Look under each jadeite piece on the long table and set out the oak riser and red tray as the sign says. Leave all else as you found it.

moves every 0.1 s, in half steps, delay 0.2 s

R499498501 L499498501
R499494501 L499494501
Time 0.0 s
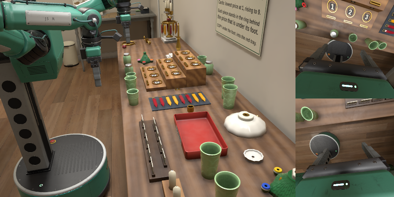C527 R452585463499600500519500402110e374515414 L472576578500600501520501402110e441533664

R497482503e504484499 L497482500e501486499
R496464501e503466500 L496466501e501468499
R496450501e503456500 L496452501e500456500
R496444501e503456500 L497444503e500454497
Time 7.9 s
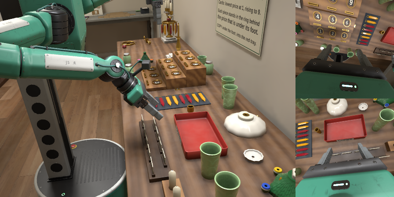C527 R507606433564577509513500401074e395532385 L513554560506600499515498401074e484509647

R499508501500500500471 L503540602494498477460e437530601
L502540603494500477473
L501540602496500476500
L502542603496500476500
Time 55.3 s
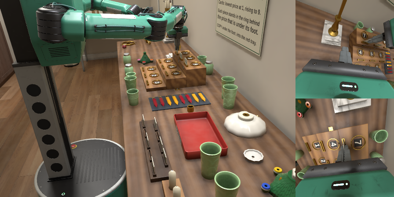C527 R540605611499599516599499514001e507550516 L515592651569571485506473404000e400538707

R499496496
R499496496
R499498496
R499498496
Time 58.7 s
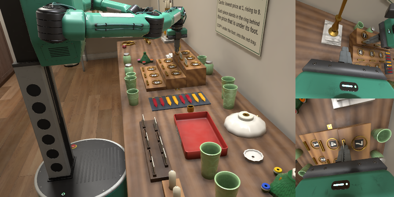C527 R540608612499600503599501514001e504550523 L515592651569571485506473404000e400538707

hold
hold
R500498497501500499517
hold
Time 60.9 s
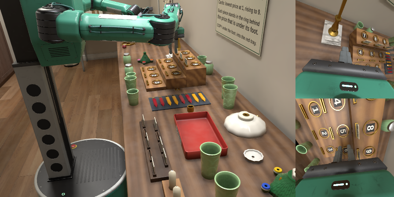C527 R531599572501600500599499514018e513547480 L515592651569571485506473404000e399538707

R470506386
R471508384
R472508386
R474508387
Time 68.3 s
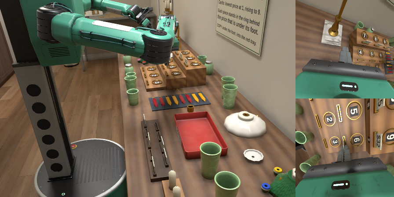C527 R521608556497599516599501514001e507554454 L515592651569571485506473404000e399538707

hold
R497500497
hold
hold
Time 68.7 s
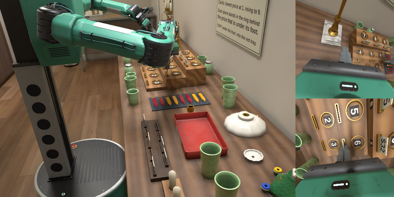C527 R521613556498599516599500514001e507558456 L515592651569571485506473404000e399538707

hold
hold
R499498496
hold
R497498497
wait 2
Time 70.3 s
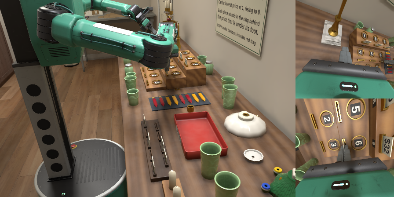C527 R520616556497599516599500514001e506559455 L515592651569571485506473404000e399538707

R500510497480500497500
R499510499480500497500
R499506499483500497500
hold
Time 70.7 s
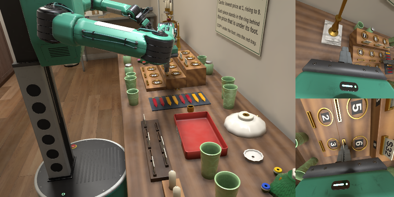C527 R520617556499600507599500514001e508557460 L515592651569571485506473404000e399538707

hold
hold
R499498496500500500517
hold
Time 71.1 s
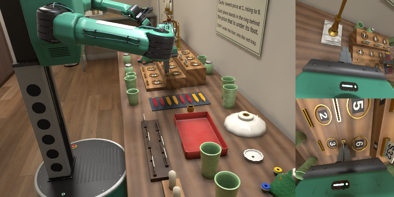C527 R520618557500600499599500514001e509556464 L515592651569571485506473404000e400538707

hold
hold
hold
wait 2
R499472499
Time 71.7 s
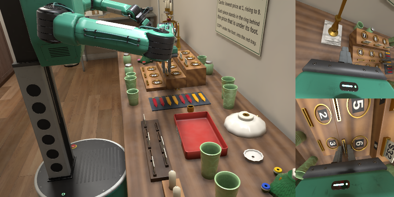C527 R520618556500600499599500514018e509556464 L515592651569571485506473404000e399538707

R496448493
R490444468
R481460436
R474478410
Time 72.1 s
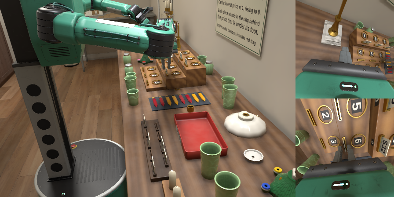C527 R520612555500600499599500514018e510553464 L515592651569571485506473404000e399538707

R470492397
R467500394e461490400
R468500396500502500500
R468500393
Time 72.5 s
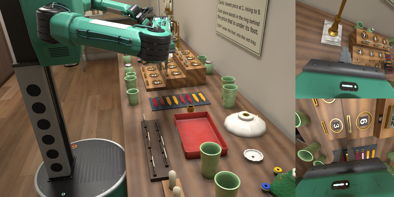C527 R515608537500600499599500514018e505551447 L515592651569571485506473404000e399538707

R468500396500500500500
R468502393
R468502393
R468500393
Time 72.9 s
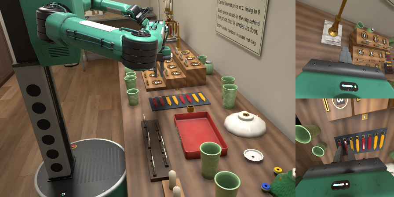C527 R509608515500600500599500513018e494549426 L515592651569571485506473404000e399538707

R468498396
R468500396
R468502396500502500500
R468500396
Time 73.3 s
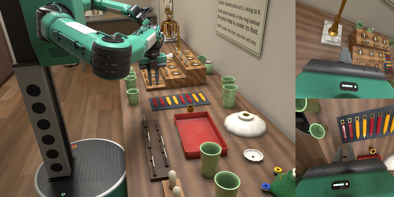C527 R502608493500600500599500513018e477547407 L515592651569571485506473404000e399538707

R470500394
R468502396
R468508398
R474526418
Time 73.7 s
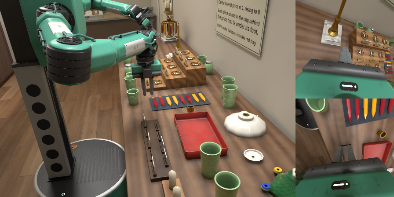C527 R496609471500600500599500513018e454542392 L515592651569571485506473404000e400538707

R483546441
R491554469
R496552487
R499532499
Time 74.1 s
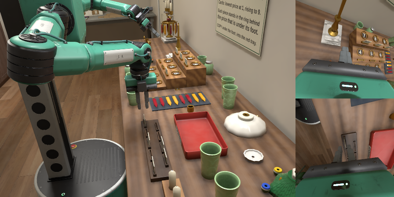C527 R491616456500600500599500512018e435538386 L515592651569571485506473404000e400538707

hold
hold
hold
hold
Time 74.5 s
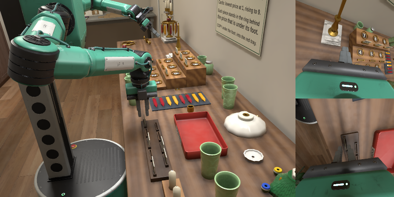C527 R491621455500600500599500513018e435539386 L515592651569571485506473404000e400538707

hold
R499498501
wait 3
R504514501
R506530503
R504538501
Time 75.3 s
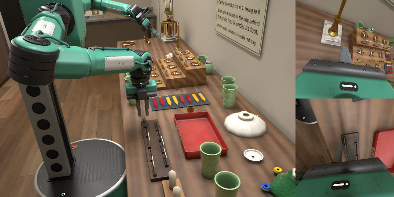C527 R491621455500600500599500513018e436539386 L515592651569571485506473404000e400538707

R501534499
R499520499
hold
hold
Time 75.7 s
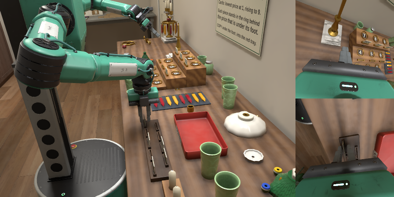C527 R492629456500600500599500513018e439541387 L516592651569571485506473404000e400538707

R497498500499500499482
hold
R499500501
hold
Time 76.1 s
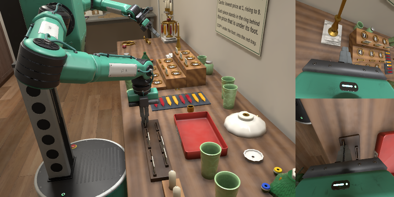C527 R492629456500600500599500512001e439541387 L515592651569571485506473404000e400538707

hold
hold
R497488500
R497476500
R499458499
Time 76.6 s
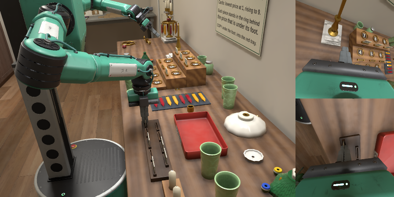C527 R492629456500600500599500513001e439541387 L515592651569571485506473404000e400538707

R499442501
R500432508503500500500
R502430518
R504434535
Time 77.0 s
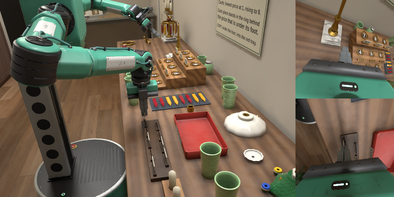C527 R492619456500600500599500513001e437540386 L515592651569571485506473404000e400538707

R510440555501500501500e551504511
R515458579503500500500e581510526
R519476597504500501500e602512536
R519490606504500501500
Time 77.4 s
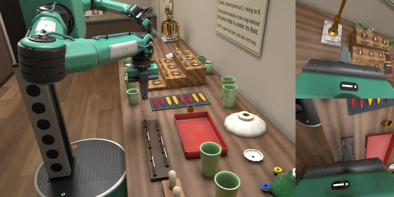C527 R494606465500600501599500512001e441539387 L515592651569571485506473404000e400538707

R522494609504500501500
R519498609506500500500
R519498609506500500500
R519498606506500500500
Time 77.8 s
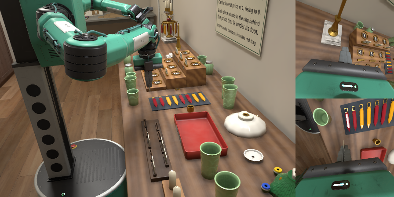C527 R499604487499600504599500512001e463542396 L516592651569571485506473404000e400538707

R519498609
R520498607504500501500e585510587
R520498607506500500500
R520498607506500500500
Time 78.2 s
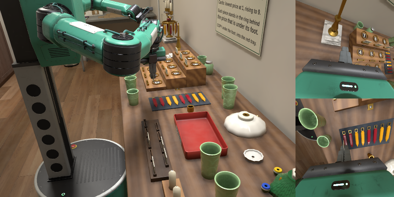C527 R503604510499600507599500512001e483547412 L515592651569571485506473404000e400538707

R519498606506500500500
R519496606506498500500
R519496606506498500500
R519498606506500500500e543504596
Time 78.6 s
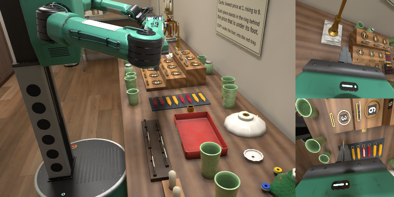C527 R508604532498600510599500513001e498549432 L515592651569571485506473404000e400538707

R519498606506500500500
R520496605506500500500
R520496605
R520498605506500500500
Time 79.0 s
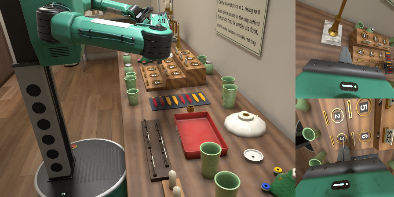C527 R512604555498599513599501513001e507550452 L515592651569571485506473404000e400538707

R519500600
R516512581504500499500
R510528555504500499500e502512552
R506542525
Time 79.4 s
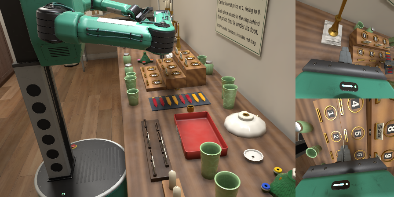C527 R516605577497599515599501513001e511552473 L515592651569571485506473404000e400538707

R503542506
R499528499
hold
hold
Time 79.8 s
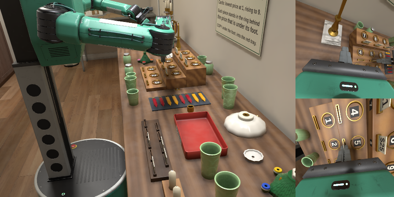C527 R517613582497599517599501513001e511556480 L515592651569571485506473404000e400538707

hold
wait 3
R499498496
hold
hold
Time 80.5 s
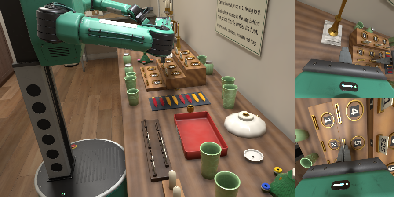C527 R517613582497599517599500513001e511556480 L515592651569571485506473404000e400538707

hold
R499500499
R497504500
R497508500
R497510497
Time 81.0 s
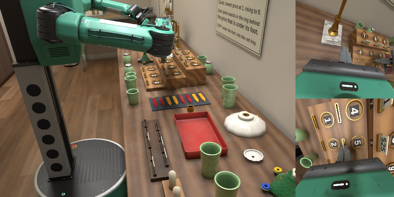C527 R517614582497599517599500513001e511557480 L515592651569571485506473404000e400538707

R499508496
R499506493
R499510493496500499500
R499514493487500499500
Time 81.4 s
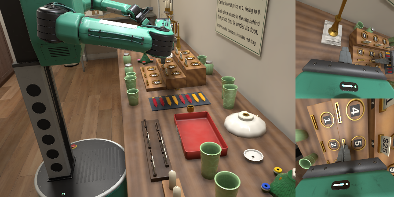C527 R517615582498598517599500514001e511557480 L515592651569571485506473404000e400538707

R500512497482500496500
R500510497479500496500
R501510499480500497500
R500506497484500499500
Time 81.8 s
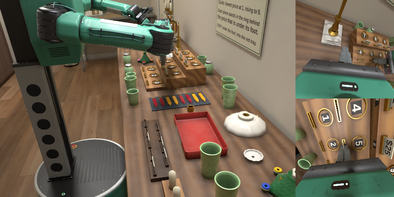C527 R517617582499600508599500514001e511557484 L515592651569571485506473404000e400538707

hold
hold
hold
R499498499
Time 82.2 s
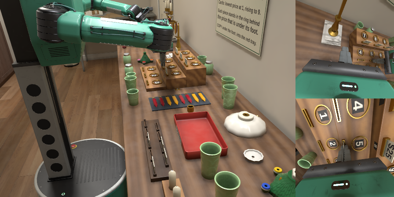C527 R517618582500600499599500514001e511555490 L515592651569571485506473404000e400538707

hold
hold
hold
R500498497500500500517
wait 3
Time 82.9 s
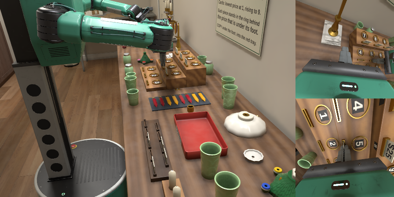C527 R517618582500600499599500514013e511555490 L515592651569571485506473404000e400538707

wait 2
R499470499
R499446493
R497444463
R494462426
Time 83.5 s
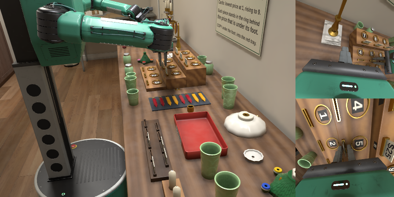C527 R517617582500600499599500514018e511554490 L515592651569571485506473404000e400538707

R495480400
R494492390e492494394
R494500387500500500500e487492394
R492500385
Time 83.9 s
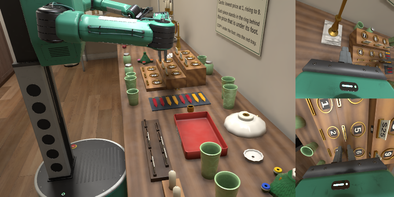C527 R517608570500600500599500514018e512550477 L515592651569571485506473404000e400538707

R492500385
R492498385
R494500387
R494500387e453490394
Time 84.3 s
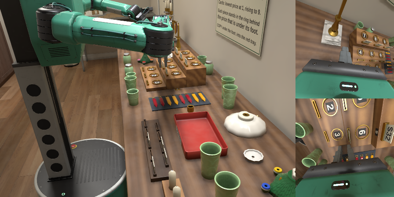C527 R516608546500600500599500514018e508549453 L515592651569571485506473404000e399538707

R494500387e447486400
R494498384e440484401
R494500384
R494500387500502500500
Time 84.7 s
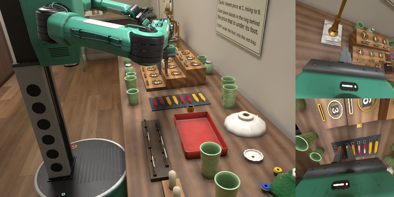C527 R515608523500600500599500514018e498548431 L515592651569571485506473404000e399538707

R494500387
R492500385
R494500384
R494500387
